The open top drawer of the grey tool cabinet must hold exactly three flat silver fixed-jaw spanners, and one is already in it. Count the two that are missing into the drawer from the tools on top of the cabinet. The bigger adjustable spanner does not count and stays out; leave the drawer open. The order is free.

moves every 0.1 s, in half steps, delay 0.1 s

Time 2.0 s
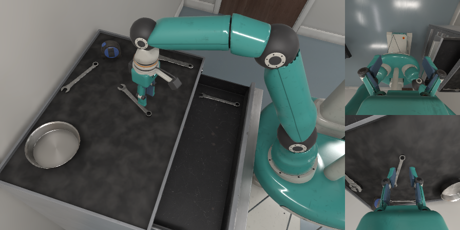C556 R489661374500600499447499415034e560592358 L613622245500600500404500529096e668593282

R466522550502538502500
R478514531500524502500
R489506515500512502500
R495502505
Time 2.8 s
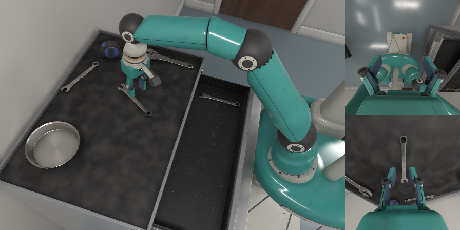C556 R483666384500600500427500432034e551600363 L613622245500600500404500529096e668593282

R494518501
R489534505500502500500
R485550505
R487554505
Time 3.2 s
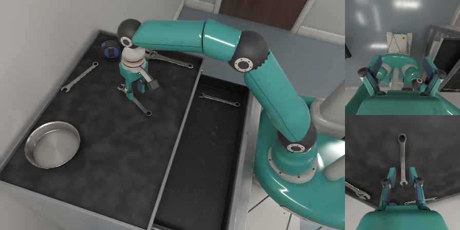C556 R480673385500600500426500432034e548603364 L613622245500600500404500529096e668593282

R493546504
R497532503
R498520500
R500508500
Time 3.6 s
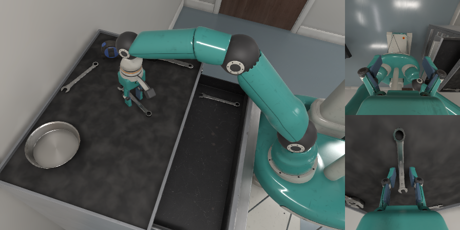C556 R479680385500600500426500432034e546605364 L613622245500600500404500529096e668593282

R500510500500500500466
hold
hold
hold
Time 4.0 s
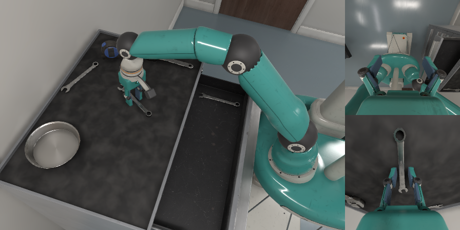C556 R479680385500600500426500432022e546605364 L613622245500600500404500529096e668593282

hold
hold
hold
R498504500
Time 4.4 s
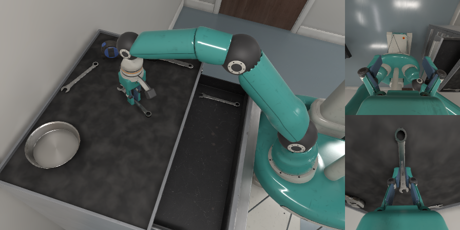C556 R479680385499600500426500432013e546605364 L613622245500600500404500529096e668593282

R498494500
R502476498
R508450498
R518444496
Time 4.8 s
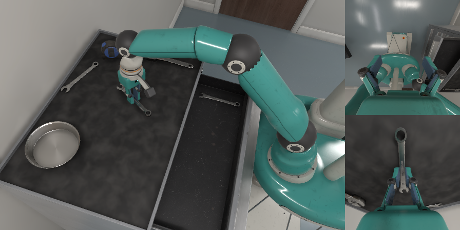C556 R480678385500600500426500432013e546604364 L613622245500600500404500529096e668593282

R525458492
R523478493
R512490497
hold
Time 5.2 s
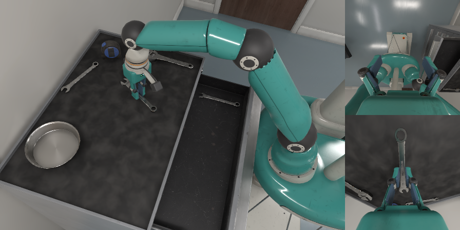C556 R484670384500600500426500432013e552599362 L613622245500600500404500529096e668593282

hold
hold
R500496500
R504496499500502500500
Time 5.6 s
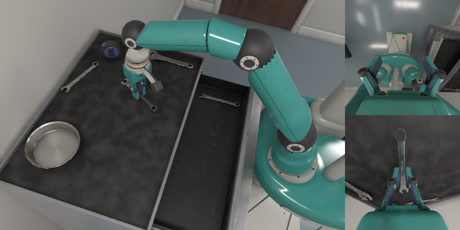C556 R484670384500600500426500432013e551599362 L613622245500600500404500529096e668593282

R516496497500506500500
R533494493500512500500
R558490485500520500500
R581488478500528500500
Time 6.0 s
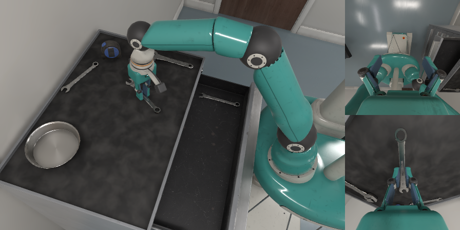C556 R491670382500600500420500440013e558594360 L613622245500600500404500529096e668593282

R593486475500532500500
R597484477500534498500
R597486477500534498500
R597490475500534498500
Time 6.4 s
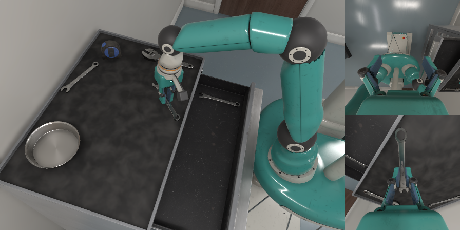C556 R512667377499600500408499461013e576584355 L613622245500600500404500529096e668593282

R597496475500534498500
R595506475500534498500
R589526476500536498500
R580546480500536498500
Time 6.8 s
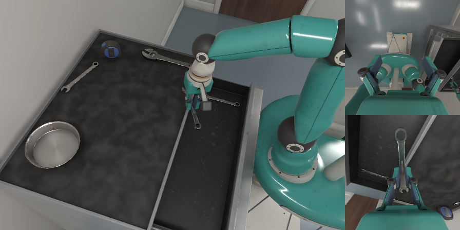C556 R530668372500600500401500483013e589580350 L613622245500600500404500529096e668593282

R560568485500534498500
R541582489500530500500
R523590495500522500500
R512590497500512500500
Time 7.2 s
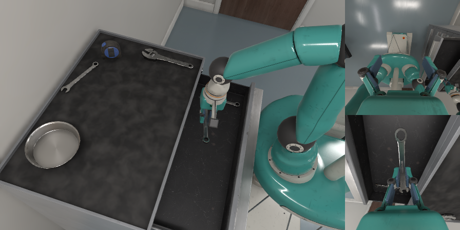C556 R542687369500600500400500509013e590580349 L613622245500600500404500529096e668593282

R504582499
R500570500
R500554502
R500540502
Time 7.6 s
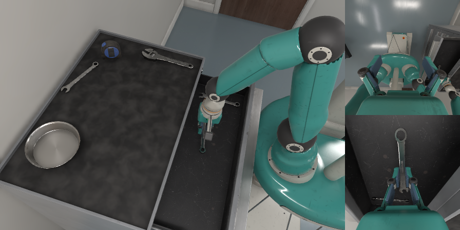C556 R543704369501600500401501511013e577584354 L613622245500600500404500529096e668593282

R500526500
R502514500500500500517
hold
hold
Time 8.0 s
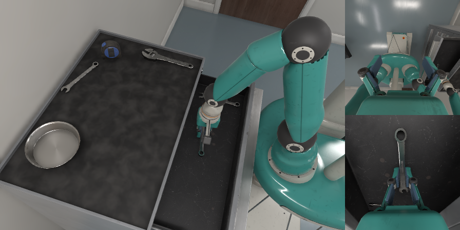C556 R543707369500600500401500511015e573585356 L613622245500600500404500529096e668593282

hold
R498502500
hold
hold
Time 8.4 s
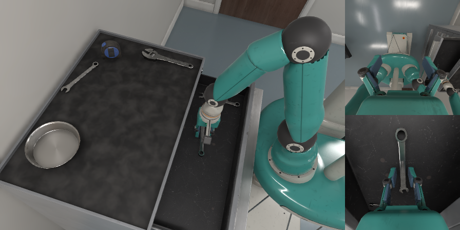C556 R543707369500600500401500511030e573585356 L613622245500600500404500529096e668593282

hold
R500486500
R500466500
R500436500497506505500
R498410500492516508500
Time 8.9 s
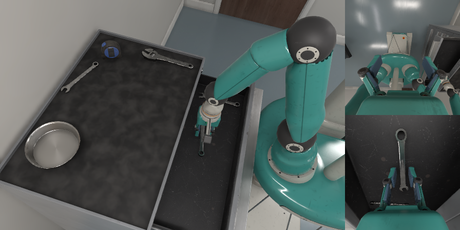C556 R543703369500600500401500511030e580582353 L613622245500600500404500529096e668593282

R494396501488522511500
R485394505487526513500
R468400511485528514500
R449410519485530514500
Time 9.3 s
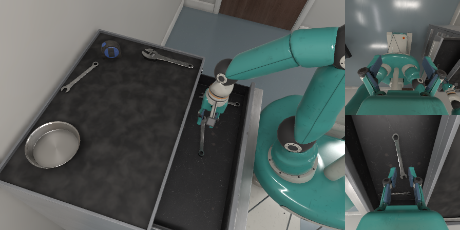C556 R541681369490599492404493529030e595579343 L613622245500600500404500529096e668593282

R428430528485530514500
R411450534485528516495
R402472538485528516500
R398486541485530516490
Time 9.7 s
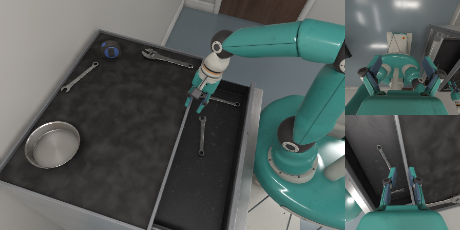C556 R524667375477596485414487549027e588580346 L613622245500600500404500529096e668593282

R398494541485530516500
R399496543485530516495
R397496543485530516500
R396496541485530516495
